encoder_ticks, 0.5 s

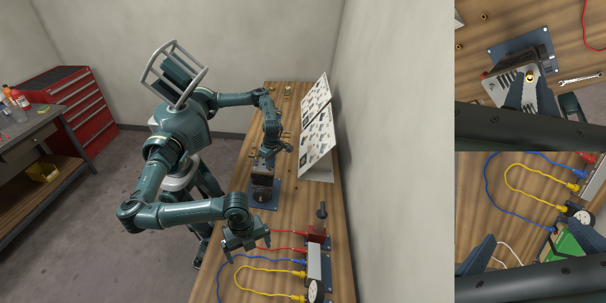R joints 124 75 -112 88 -84 95 -113, 452 -484 308, 12 -1 -99, 82 57 9, 110. L joints 95 9 -88 85 95 -93 -137, 451 -25 241, 0 0 -100, -53 -85 0, 20. Torso joints 429. Base. Camera 548 -825 992, -27 73 -63, 96 28 -9
3457,2900,777,3046,1094,3126,762,110,3130,2153,1043,3011,3128,987,495,20,429,0,0,2048

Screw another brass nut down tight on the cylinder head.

3457,2900,777,3046,1094,3126,762,110,3144,2156,1026,3012,3145,1004,1215,20,429,0,0,2048
